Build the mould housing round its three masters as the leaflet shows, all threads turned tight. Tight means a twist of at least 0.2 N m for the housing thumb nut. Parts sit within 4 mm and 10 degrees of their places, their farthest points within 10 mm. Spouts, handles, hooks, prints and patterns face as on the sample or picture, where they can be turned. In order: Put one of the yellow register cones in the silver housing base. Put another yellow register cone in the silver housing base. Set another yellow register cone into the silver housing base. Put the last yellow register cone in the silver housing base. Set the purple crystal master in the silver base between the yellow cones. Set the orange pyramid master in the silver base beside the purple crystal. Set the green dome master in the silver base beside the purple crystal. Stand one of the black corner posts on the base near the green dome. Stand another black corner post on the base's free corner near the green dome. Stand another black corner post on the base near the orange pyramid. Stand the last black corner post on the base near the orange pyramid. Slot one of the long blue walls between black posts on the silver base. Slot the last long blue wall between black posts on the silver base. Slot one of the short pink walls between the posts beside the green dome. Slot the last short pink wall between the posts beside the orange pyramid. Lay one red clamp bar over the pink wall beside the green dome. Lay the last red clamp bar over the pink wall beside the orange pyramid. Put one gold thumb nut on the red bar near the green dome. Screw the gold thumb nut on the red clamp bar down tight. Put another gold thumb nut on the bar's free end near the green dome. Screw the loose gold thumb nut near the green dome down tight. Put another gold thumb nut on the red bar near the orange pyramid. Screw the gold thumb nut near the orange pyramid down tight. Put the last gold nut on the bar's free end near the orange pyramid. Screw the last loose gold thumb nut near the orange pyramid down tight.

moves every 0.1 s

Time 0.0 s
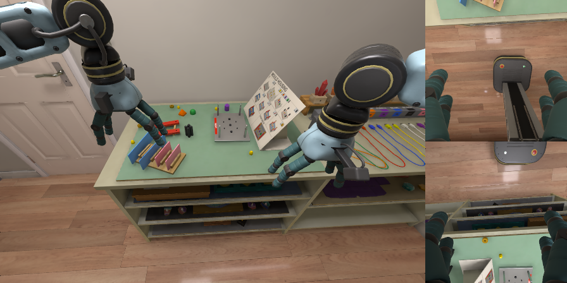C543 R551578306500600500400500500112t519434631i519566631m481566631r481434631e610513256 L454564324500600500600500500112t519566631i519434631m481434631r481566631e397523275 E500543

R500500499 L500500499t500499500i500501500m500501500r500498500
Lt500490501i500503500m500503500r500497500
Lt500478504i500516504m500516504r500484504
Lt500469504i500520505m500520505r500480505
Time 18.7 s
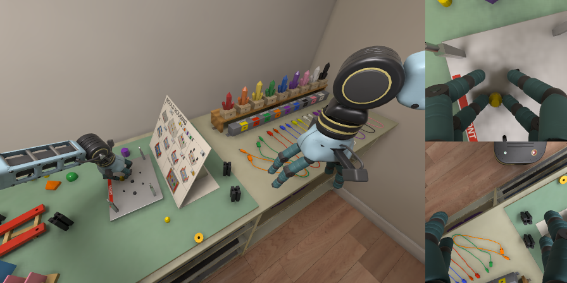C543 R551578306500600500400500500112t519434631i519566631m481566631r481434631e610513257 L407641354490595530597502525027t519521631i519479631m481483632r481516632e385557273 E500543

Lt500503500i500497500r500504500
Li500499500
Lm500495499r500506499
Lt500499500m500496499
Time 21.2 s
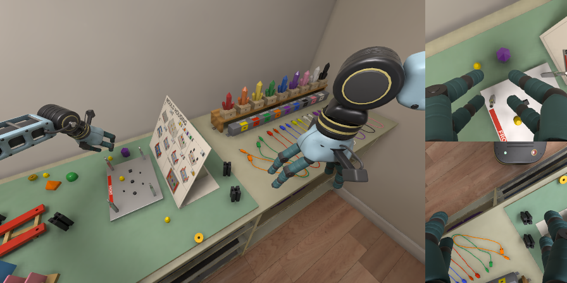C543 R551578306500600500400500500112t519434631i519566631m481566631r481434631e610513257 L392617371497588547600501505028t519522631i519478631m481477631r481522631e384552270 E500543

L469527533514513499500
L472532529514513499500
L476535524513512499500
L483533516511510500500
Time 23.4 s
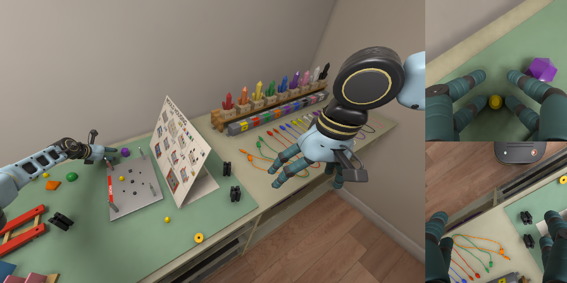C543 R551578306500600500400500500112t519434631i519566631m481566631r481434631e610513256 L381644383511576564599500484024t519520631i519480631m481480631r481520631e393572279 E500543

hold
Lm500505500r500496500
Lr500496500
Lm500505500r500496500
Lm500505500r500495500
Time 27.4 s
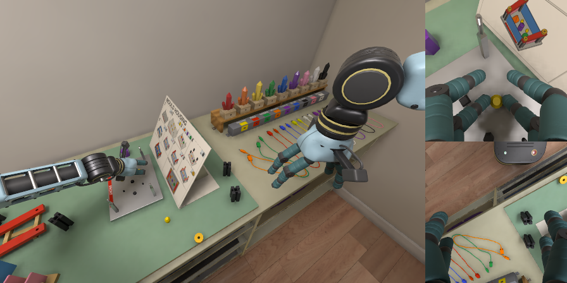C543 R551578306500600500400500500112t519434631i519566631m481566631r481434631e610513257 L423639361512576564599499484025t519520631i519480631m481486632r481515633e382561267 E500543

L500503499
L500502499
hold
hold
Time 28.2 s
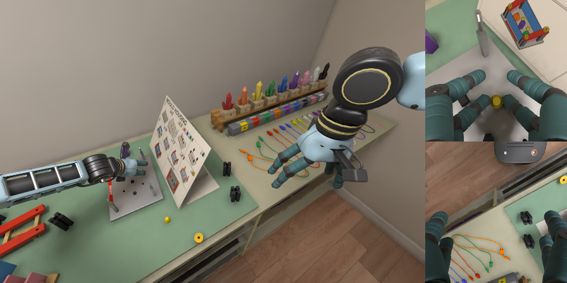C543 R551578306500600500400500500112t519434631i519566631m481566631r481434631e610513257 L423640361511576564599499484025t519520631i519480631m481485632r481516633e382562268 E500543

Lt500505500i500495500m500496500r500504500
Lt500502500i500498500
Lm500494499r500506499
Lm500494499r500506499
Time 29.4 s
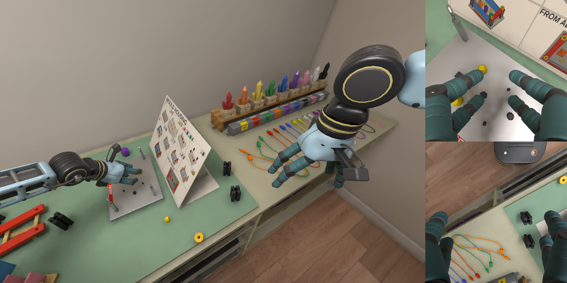C543 R551578306500600500400500500112t519434631i519566631m481566631r481434631e610513257 L424630346526580553590499457030t519523631i519477631m481476631r481523631e376556254 E500543

L525494442494531504500
L532496446494531504500
L539498450494531504500
L545500455495531505500
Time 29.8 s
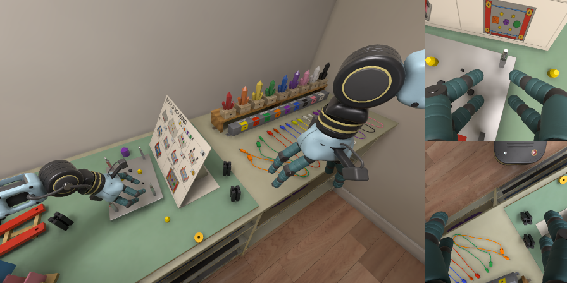C542 R551578306500600500400500500112t519434631i519566631m481566631r481434631e610513257 L437628324540585533565500424030t519523631i519477631m481476631r481523631e374557245 E500543

L550502461496531506500
L555505468496531506500e509494538
L558508474496531506500e516492552
L553511481497528505500e520493555
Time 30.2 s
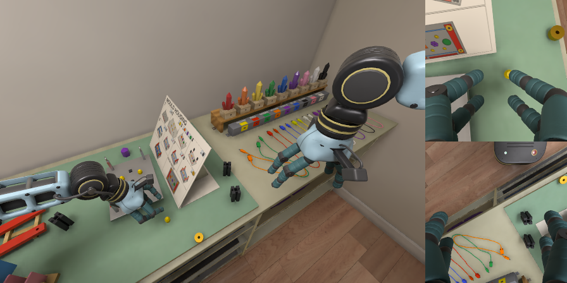C542 R551578306500600500400500500112t519434631i519566631m481566631r481434631e610513257 L454631314542589516537500407030t519523631i519477631m481476631r481523631e377556257 E500543

L542514488498523505500e522496548
L527513494499516503500e518499534
L513508497
hold
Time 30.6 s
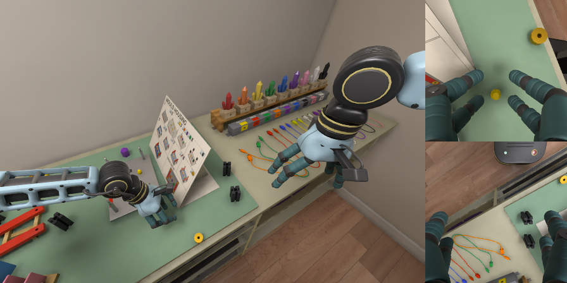C543 R551578306500600500400500500112t519434631i519566631m481566631r481434631e609513256 L465635311540592505515499401030t519523631i519477631m481476631r481523631e383555270 E500543

hold
L500499499
hold
L500503499t500499500i500503499m500504499r500496499
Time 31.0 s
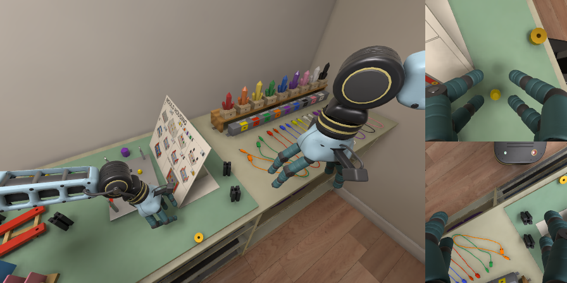C543 R551578306500600500400500500112t519434631i519566631m481566631r481434631e610513257 L465635311540591505515499401030t519523631i519477631m481477631r481523631e383555270 E500543

L500509499501500500500t500493498i500511497m500512497r500488497
L500515499t500498500i500504499m500505499r500495499
L500517499t500492498i500512497m500512496r500488496
L500516499t500502501i500496501m500496501r500504501
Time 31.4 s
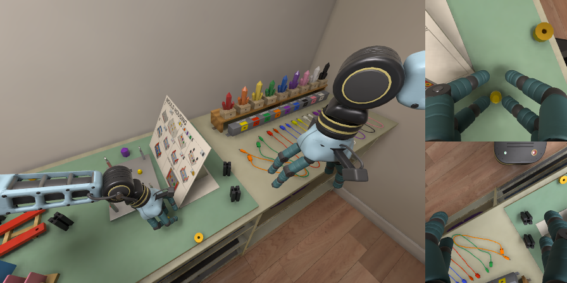C543 R551578306500600500400500500112t519434631i519566631m481566631r481434631e610513257 L465640311540591506515500401014t519517630i519486629m481486629r481513629e384556271 E500543

L500514499i500495502r500505502
L500510499
L500507499
hold
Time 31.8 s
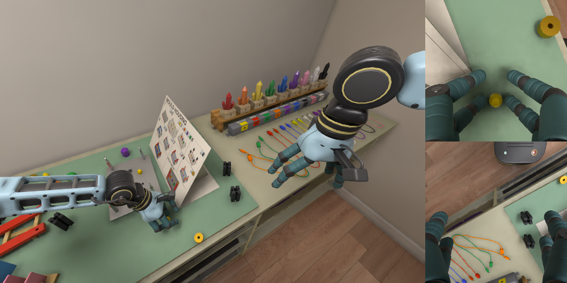C543 R551578306500600500400500500112t519434631i519566631m481566631r481434631e610513257 L465644311540591506515500401024t519520631i519480631m481480631r481519631e385558272 E500543

hold
hold
Lm500504501r500495500
hold
Lm500504501r500495500
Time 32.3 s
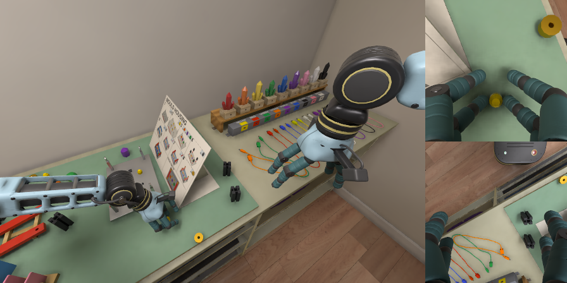C543 R551578306500600500400500500112t519434631i519566631m481566631r481434631e610513257 L465644311540591506515500401025t519520631i519480631m481483631r481516631e385558272 E500543

Lm500505500r500496500
Lm500506499r500496500
Lm500507499r500495500
Lm500508498r500494499
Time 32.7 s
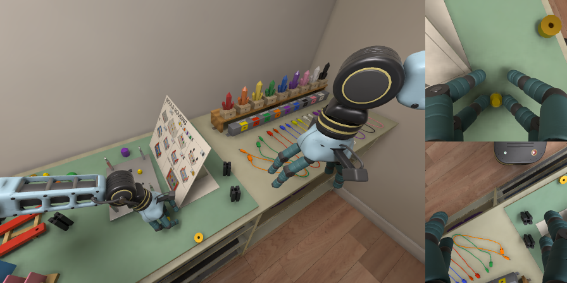C543 R551578306500600500400500500112t519434631i519566631m481566631r481434631e610513257 L465644311540591506515500401025t519520631i519480631m481485632r481515632e385558272 E500543

Lm500508497r500493498
Lm500509497r500491497
hold
Lm500509497
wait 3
L500488499501499500500
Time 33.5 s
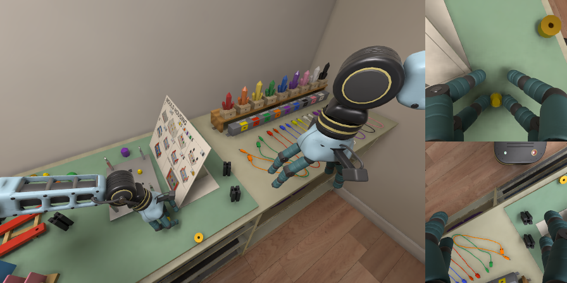C543 R551578306500600500400500500112t519434631i519566631m481566631r481434631e610513257 L465644311540591506515500401025t519520631i519480631m481485632r481515632e385558272 E500543

L500474500501498500500
L497457503500497500500
L493447507500496500500
L486444515500495500500
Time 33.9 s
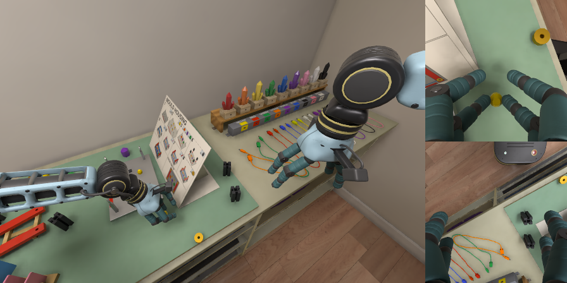C543 R551578306500600500400500500112t519434631i519566631m481566631r481434631e610513257 L464631312540591508518501402025t519520631i519480631m481486632r481515632e382554268 E500543

L479448523500495500500e493485486
L470460533499495500500e496488491
L464472540500495500500e498492495
L460486544500495500500e501497501
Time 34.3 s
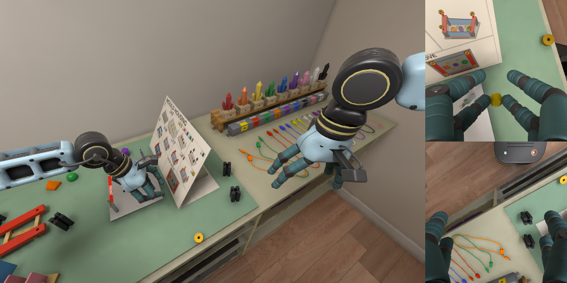C542 R551579306500600500400500500112t519434631i519566631m481566631r481434631e610513257 L454616323539591510524500403025t519520631i519480631m481486632r481515632e380551264 E500543

L459497545500495500500
L460511544500495500500
L463524541501495501500
L470538533501495501500
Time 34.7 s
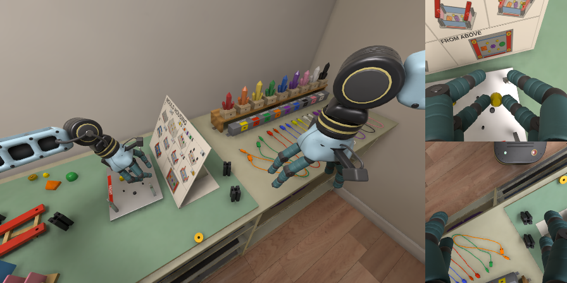C543 R551578306500600500400500500112t519434631i519566631m481566631r481434631e610513257 L440618339539591512530499405025t519520631i519480631m481486632r481515632e382551267 E500543

L477547524501495501500
L486547514501495501500
L493539506
L498524501501498501500
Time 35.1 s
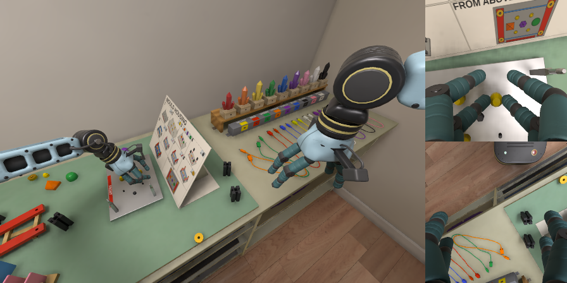C543 R551578306500600500400500500112t519434631i519566631m481566631r481434631e610513256 L434634345538591514535500406025t519520631i519480631m481486632r481515632e385556271 E500543

hold
L500503499
hold
hold
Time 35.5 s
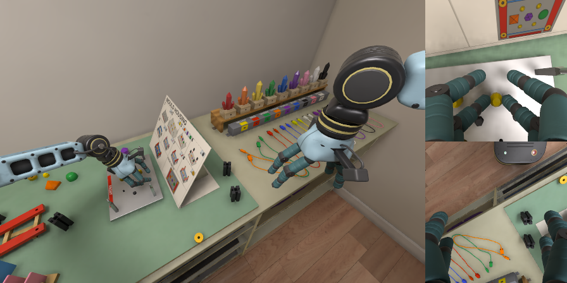C543 R551578306500600500400500500112t519434631i519566631m481566631r481434631e610513257 L434637346538591515536500407025t519520631i519480631m481486632r481515632e385557272 E500543

hold
L501501499499500499500
L501502500497500499500
L501504500
L501505500
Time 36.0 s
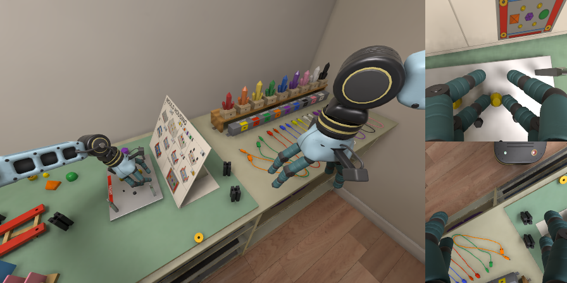C543 R551578306500600500400500500112t519434631i519566631m481566631r481434631e610513257 L434638346539591513536498407025t519520631i519480631m481486632r481515632e386558273 E500543

L500505499
L500505499
L500504499500500500500
L500504499
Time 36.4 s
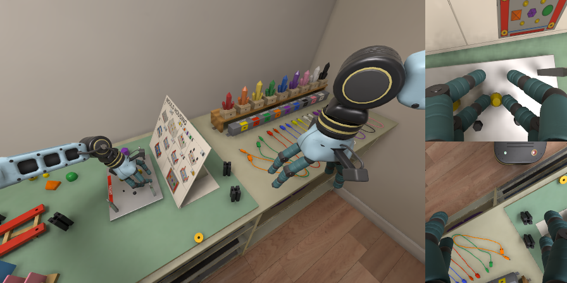C543 R551578306500600500400500500112t519434631i519566631m481566631r481434631e610513256 L434640346539591512536497407025t519520631i519480631m481486632r481515632e386558274 E500543

hold
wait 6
Lm500501499r500499499
Lm500501500r500499500
Lt500502500i500498500m500498500r500502500
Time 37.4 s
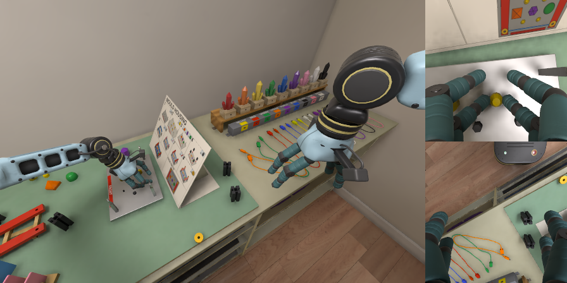C543 R551578306500600500400500500112t519434631i519566631m481566631r481434631e610513257 L434640346539591512536497407025t519521631i519480631m481485632r481516632e386559274 E500543

Lt500505500i500495500m500496500r500504500
Lt500502500i500498500
Li500499500m500496500r500504500
L501500499m500494499r500506499
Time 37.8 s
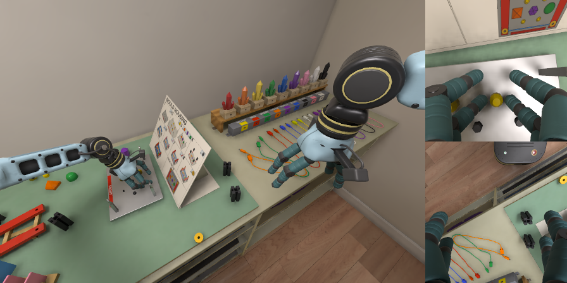C543 R551578306500600500400500500112t519434631i519566631m481566631r481434631e610513256 L434640346539591512536497407030t519523631i519477631m481480632r481520632e386559274 E500543

Lr500504499
L500494499m500497499e500495500
L500485499e499492499
L500471499e496488496
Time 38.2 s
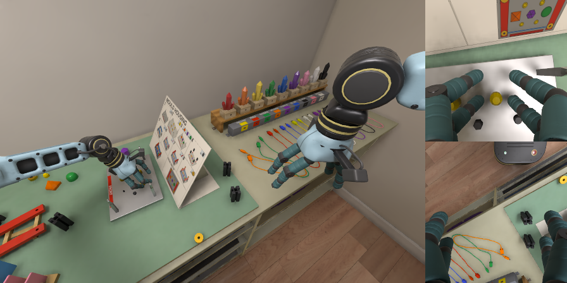C543 R551578306500600500400500500112t519434631i519566631m481566631r481434631e610513256 L434639346539591512536497407030t519523631i519477631m481477631r481523631e386558274 E500543

L500457499e495486493
L500447499e494485491
L501442499e495482491
L501442499
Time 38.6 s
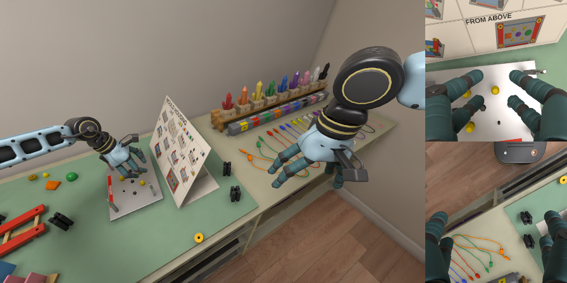C543 R551578306500600500400500500112t519434631i519566631m481566631r481434631e610513257 L434619346539591513536498407030t519523631i519477631m481477631r481523631e384552270 E500543

L501442500
L500448499
L500457499
L501471499
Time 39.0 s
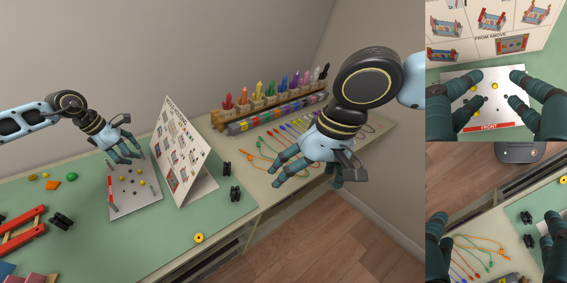C543 R551578306500600500400500500112t519434631i519566631m481566631r481434631e610513257 L433602346539591512536498407030t519523631i519477631m481477631r481523631e383547268 E500543

L501485499
L501494499
hold
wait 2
R500501499 L500501499
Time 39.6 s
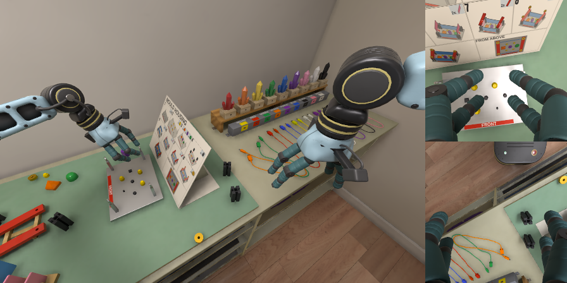C543 R551578306500600500400500500112t519434631i519566631m481566631r481434631e610513257 L434600346539591512536497407030t519523631i519477631m481477631r481523631e383546268 E500543

R500507499e499507501 L500507499e501506502
R501515499e500516501 L500515499e501514502
R501523499e500523501 L501523499e501522502
R501529499e500526502 L501529499e501526502
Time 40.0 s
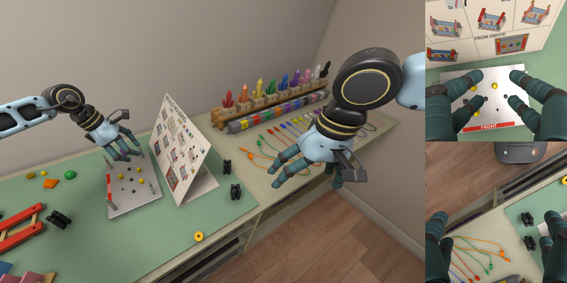C542 R551579306500600500400500500112t519434631i519566631m481566631r481434631e610515257 L434600346539591512536497407030t519523631i519477631m481477631r481523631e383547268 E500543

R500530499e500526502 L501530499e501527502
R500528498e500525501 L500527499e501526501
R500524498e499524501 L500523499e501525501
R501523498e499524500 L500523499e501524501
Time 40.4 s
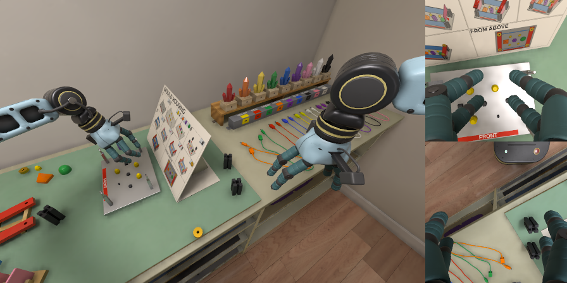C543 R551580306500600500400500500112t519434631i519566631m481566631r481434631e610514257 L434602346539591512535497407030t519523631i519477631m481477631r481523631e383547268 E500543

R501523499e499525501 L500523499e501525501
R501525499e500525501 L500524499e501525501
R500524499e500524501 L500523499e501524501
R500519499e499523500 L501519499e501523501
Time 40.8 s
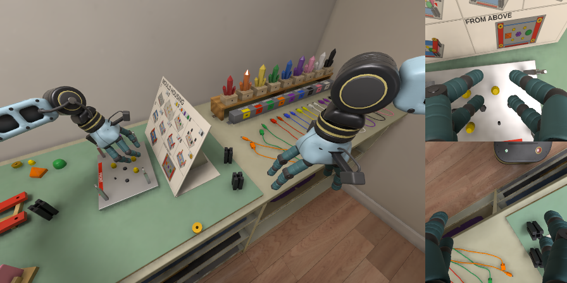C543 R552580306500600500400500500112t519434631i519566631m481566631r481434631e610514257 L434602346539591512536497407030t519523631i519477631m481477631r481523631e383547268 E500543

R500511499e499518499 L501511499e501517501
hold
hold
hold
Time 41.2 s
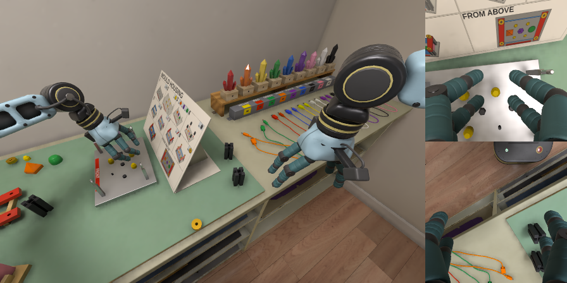C543 R551578306500600500400500500112t519434631i519566631m481566631r481434631e610513256 L434599346539591512536497407030t519523631i519477631m481477631r481523631e383546268 E500543

hold
hold
E504500
E522501
E552502
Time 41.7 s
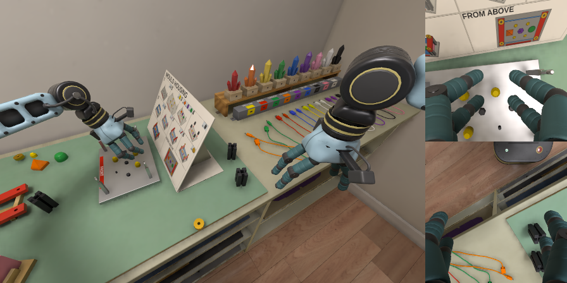C543 R555578303500600500400500505112t519434631i519566631m481566631r481434631e611513251 L439599349539591510531497405030t519523631i519477631m481477631r481523631e385546274 E503543

E586504
E616505
E633505
E637505
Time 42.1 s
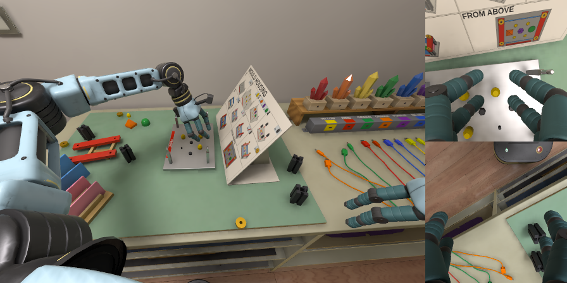C544 R583577270500600500414500551112t519434631i519566631m481566631r481434631e608513198 L502599364540591491483497401030t519523631i519477631m481477631r481523631e419545323 E531544

E625505
E600504
E564503
hold
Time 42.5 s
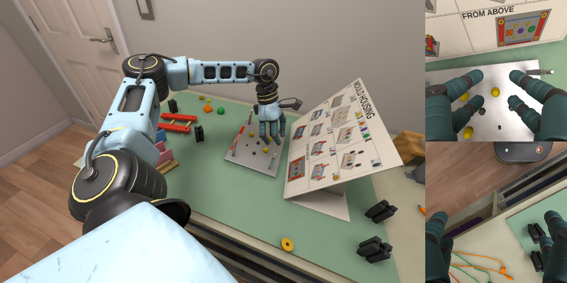C545 R592577234500600500441500581112t519434631i519566631m481566631r481434631e587513158 L555599353533591476445497416030t519523631i519477631m481477631r481523631e463545348 E554545

hold
hold
hold
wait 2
L493492509499493499500t500499500i500501500m500501500r500499500
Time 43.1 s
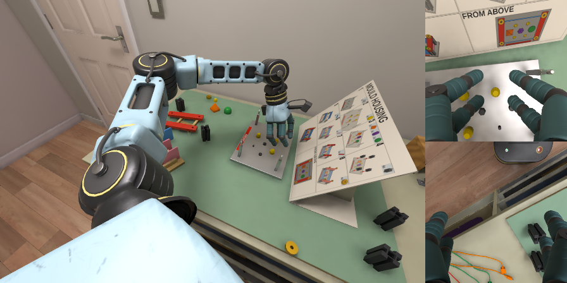C545 R592577232500600500443500582112t519434631i519566631m481566631r481434631e585512156 L559599351532591475443497418030t519523631i519477631m481477631r481523631e466545349 E556545

L486485521499485498500t500497500i500505499m500505499r500494499
R499500499 L478482536499476497500t500501500i500501500m500501500r500499500
L472484547499471496500t500500501
L469489553499468496500t500501500
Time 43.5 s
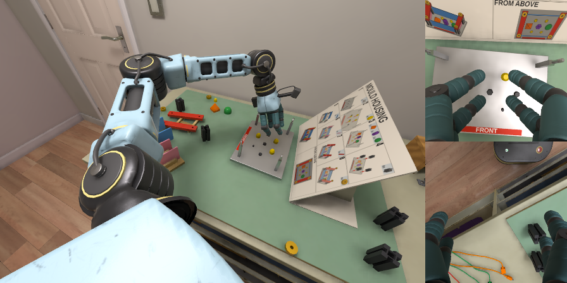C545 R592577232500600500443500582112t519434631i519566631m481566631r481434631e585513156 L552593363540590482465497406028t519522631i519479631m481479631r481521631e457546348 E556545

L468492556500467496500
L468495555500466496500
L468496556501466496500
L468498556502466496500
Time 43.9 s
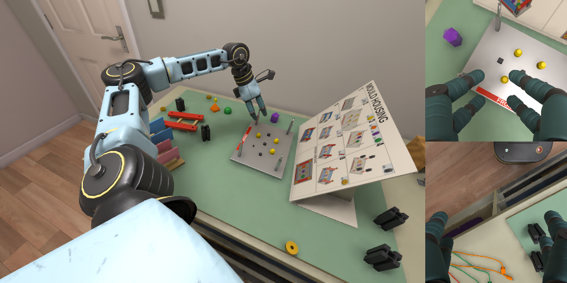C545 R592577232500600500443500582112t519434631i519566631m481566631r481434631e585513156 L543591381548588498500497400028t519522631i519478631m481478631r481522631e448550345 E556545

L468500556502467496500
L468501555503467496500
L469501555503467496500
L469503555504466497500
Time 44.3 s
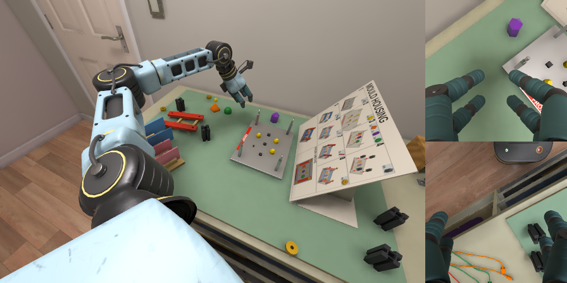C545 R592577232500600500443500582112t519434631i519566631m481566631r481434631e585513156 L531591401549585519540498408028t519522631i519478631m481478631r481522631e444552344 E556545

L469504555504466497500
L470506555504466497500e508497503
L470507555505467498500e513494504
L470510555505467498500
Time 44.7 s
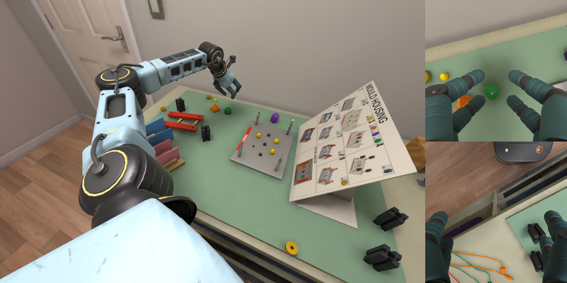C545 R592578232500600500443500582112t519434631i519566631m481566631r481434631e585513156 L519594424538582543577498436028t519522631i519478631m481478631r481522631e446551345 E556545

L471512555506466499500
L472518553505466499500
L474522549506467500500
L480525537505472500500
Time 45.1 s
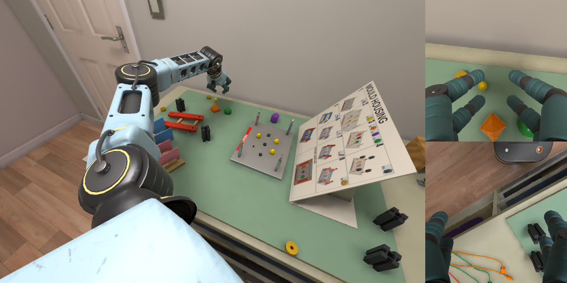C545 R592578232500600500443500582112t519434631i519566631m481566631r481434631e585513156 L508601444518579558596499472028t519522631i519478631m481478631r481522631e456551348 E556545

L488524524505479500500
L495516511503487500500
hold
hold
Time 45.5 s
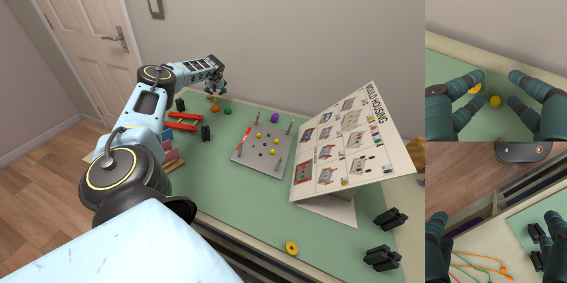C545 R592578231500600500443500582112t519434631i519566631m481566631r481434631e585513155 L504607451506577564600499492028t519522631i519478631m481478631r481522631e464553349 E556545

L500499499501500501500
hold
hold
hold
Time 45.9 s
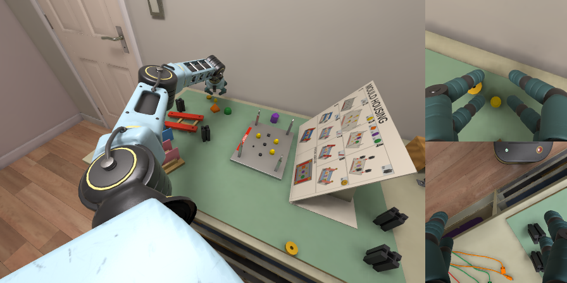C545 R592578232500600500443500582112t519434631i519566631m481566631r481434631e585513156 L504607451505577564600500492028t519522631i519478631m481478631r481522631e465553349 E556545

hold
L500498498
hold
L500498498
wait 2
L500505498t500498499i500503499m500503499r500496499
L500511498t500493498i500511497m500511497r500488497
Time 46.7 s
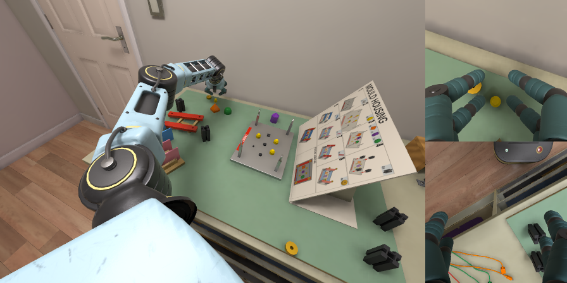C545 R592578232500600500443500582112t519434631i519566631m481566631r481434631e585513156 L504608451505577564600500492026t519521630i519480631m481479630r481520631e465553349 E556545

L500516498t500498500i500504499m500504499r500495499
L499516498t500493499i500511497m500511497r500489497
L499515498t500502502i500495502m500495502r500506502
L499511498t500503501i500494502
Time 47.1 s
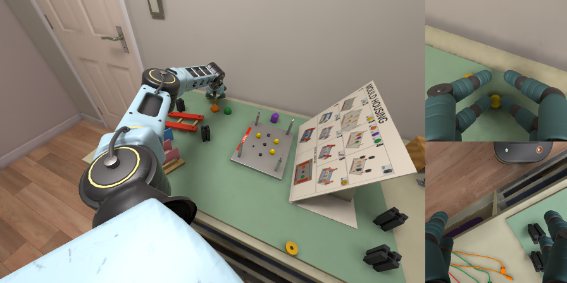C545 R592578232500600500443500582112t519434631i519566631m481566631r481434631e585513156 L504614451505577564600500492017t519518631i519485630m481485630r481515630e466555349 E556545

L499508498t500504501r500508502
L500504498
hold
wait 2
Lm500505500r500495500
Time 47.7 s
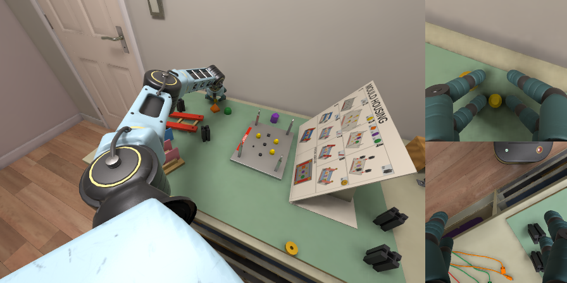C545 R592578232500600500443500582112t519434631i519566631m481566631r481434631e585513156 L504616451505577564600500492025t519520631i519480631m481480631r481521631e466556349 E556545

hold
Lm500505500r500495500
Lm500505500r500495500
hold
Lm500505500r500494500
Lm500506499r500493499
